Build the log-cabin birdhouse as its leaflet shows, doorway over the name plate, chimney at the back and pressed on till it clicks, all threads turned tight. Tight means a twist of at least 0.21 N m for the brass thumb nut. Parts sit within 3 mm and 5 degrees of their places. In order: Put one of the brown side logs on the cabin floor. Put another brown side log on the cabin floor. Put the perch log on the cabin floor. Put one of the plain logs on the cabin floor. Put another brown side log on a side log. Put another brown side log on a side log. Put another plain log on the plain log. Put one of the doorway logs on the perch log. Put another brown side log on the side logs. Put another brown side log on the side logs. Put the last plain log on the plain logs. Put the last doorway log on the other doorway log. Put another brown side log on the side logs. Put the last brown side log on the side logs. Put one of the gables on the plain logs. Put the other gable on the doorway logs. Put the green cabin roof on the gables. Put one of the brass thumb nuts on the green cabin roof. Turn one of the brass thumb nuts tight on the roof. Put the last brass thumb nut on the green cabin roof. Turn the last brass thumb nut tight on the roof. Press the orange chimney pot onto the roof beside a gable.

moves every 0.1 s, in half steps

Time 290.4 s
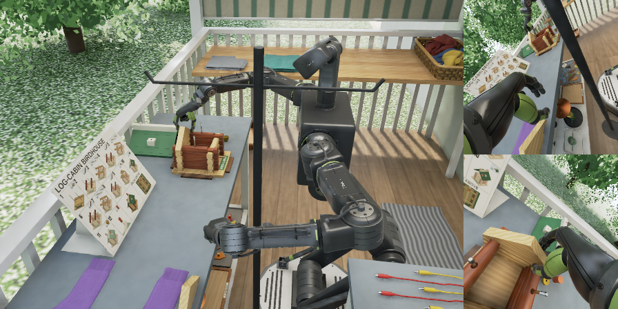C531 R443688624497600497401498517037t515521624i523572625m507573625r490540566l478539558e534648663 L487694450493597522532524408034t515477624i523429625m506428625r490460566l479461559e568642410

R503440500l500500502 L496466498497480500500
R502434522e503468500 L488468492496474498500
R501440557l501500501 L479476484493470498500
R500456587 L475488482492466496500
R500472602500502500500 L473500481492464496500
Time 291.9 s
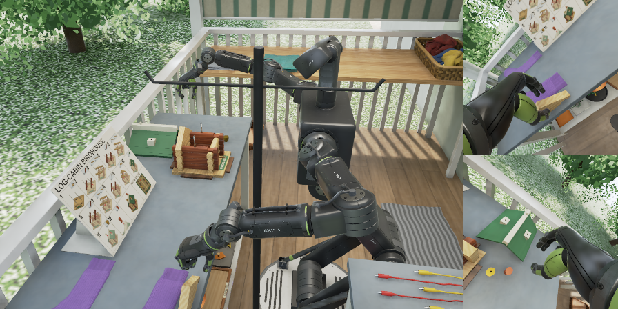C531 R442670672497600497401498517037t515521624i523572625m507573625r490540566l479539559e541642667 L467700435498600501596502471037t515479624i523427625m506427625r490460566l479461559e563633411

L475522479499474496500
L476520481497480497500
L486516486499488498500
L495506494
hold
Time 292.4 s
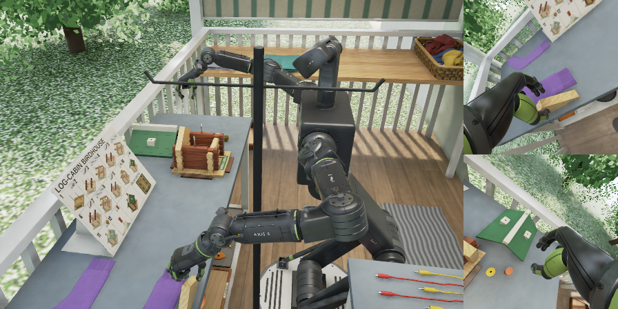C531 R442670672497600497402498517037t515521624i523572625m507573625r490540566l479539559e541642667 L463704432500600500599500484037t515479624i523427625m506427625r490460566l479461559e558635411

hold
R501498502
hold
hold
hold
hold
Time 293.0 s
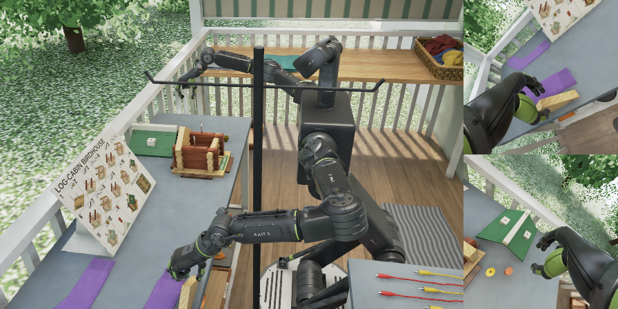C531 R442670672497600497402498517037t515521624i523572625m507573625r490540566l479539559e541642667 L463704432500600500599500483037t515479624i523427625m506427625r490460566l479461559e558635411

R503498497 L504498499
hold
hold
hold
L494508502500502500500
L491520505500504500500
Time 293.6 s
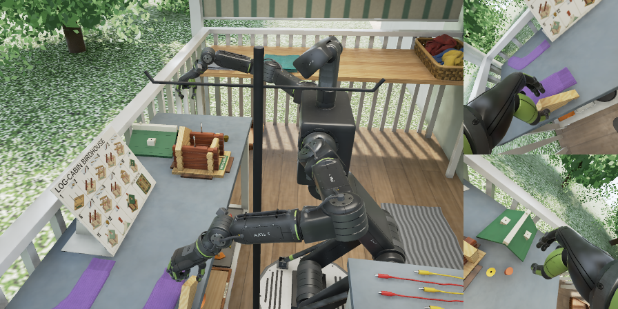C531 R442670672497600497402498517037t515521624i523572625m507573625r490540566l479539559e541642667 L462705432500600500599500483037t515479624i523427625m506427625r490460566l479461559e557636411

L494528502
L500528500
L503530500
L503530500498500501500
L503526500
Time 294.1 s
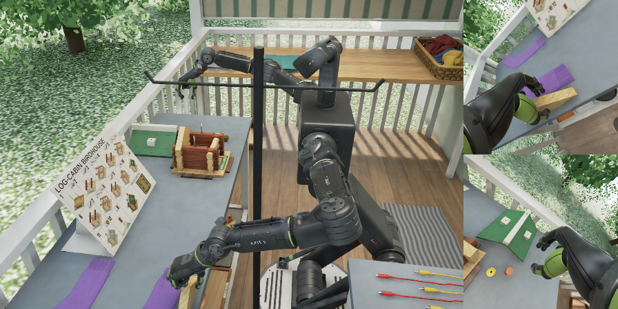C531 R442670672497600497402498517037t515521624i523572625m507573625r490540566l479539559e541642667 L461714432500600500598500482037t515479624i523427625m506427625r490460566l479461559e554638411

L501516502
L500506500
hold
hold
hold
Lt500489500i500511500m500511500
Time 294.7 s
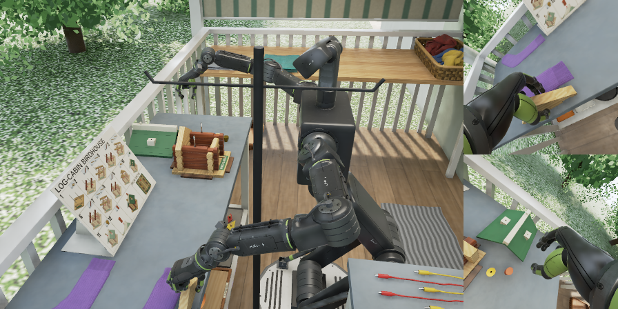C531 R442670672497600497402498517037t515521624i523572625m507573625r490540566l479539559e541642667 L461716432500600499598500482037t515479624i523427625m506427625r490460566l479461559e553639411

hold
Lt500498500i500502500m500501500
Lt501490497i499503498m500503498r500500499l500500499
Lt503474491i498511496m500511495r500500497l500500498
Lt505460481i498521493m499520491l500500497
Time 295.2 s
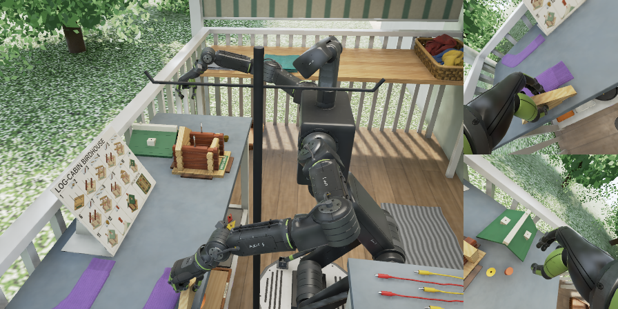C531 R442670672497600497402498517037t515521624i523572625m507573625r490540566l479539559e541642667 L461717432500600499598500482019t515469623i523435625m506435624r490460565l479461558e553639411

Lt505462481i498521493m499520491r500500497
Lt505462481i497521492m499520491r500500497l501499498
L503490500i497521492r500500497l501499498
L503478500r500500497l501499498
L501458502t504464483i498520493m500518492r500500497l500500498
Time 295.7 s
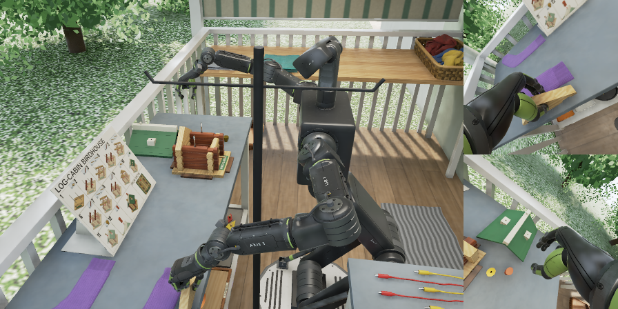C531 R442670671497600497402498517037t515521624i523572625m507573625r490540566l479539559e541642667 L461715432500600499598500482017t516468624i524436625m505436624r490460560l479460554e554638411

L503436500t503466484i497518493m500517492l500500498
L519424497t503469486i497517494m500515493r500499497l500500498
L545422491t503471488i498516495m500514494l500499498e554470505
L565434484t503472488i498515495
L581462479t502473489m500513494r499499499
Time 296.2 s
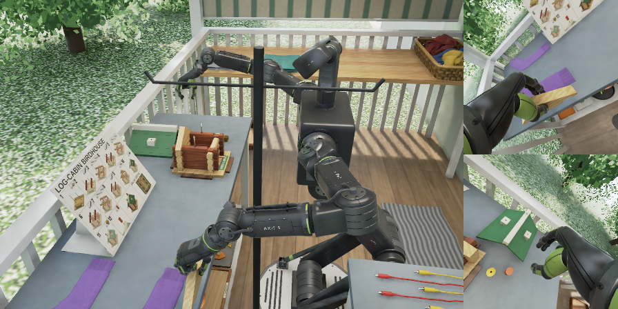C531 R442670672497600497402498517037t515521624i523572625m507573625r490540566l479539559e541642667 L469697430499600499598500482018t515469624i523436625m506436625r490459557l479459551e566631412

L580484480t502474489i498514495
L562496484t502474490m499513495r499498499
L539500491
L516500497
L504500499
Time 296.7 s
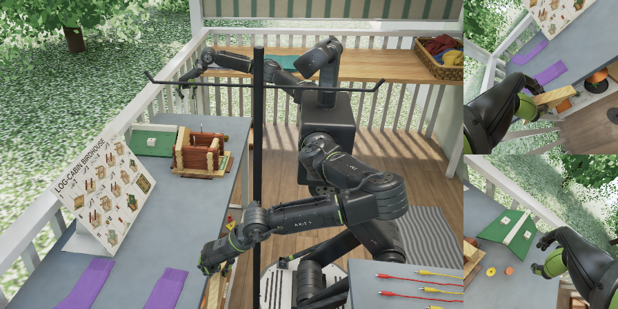C531 R442670672497600497402498517037t515521624i523572625m507573625r490540566l479539559e541642667 L483695426499600499598501482018t515469624i523436625m506436625r490457556l478458551e579625415

hold
Lt502472488m500513494
B500498502
B499491508
Lt503470488i499515495m500514494 B499481518
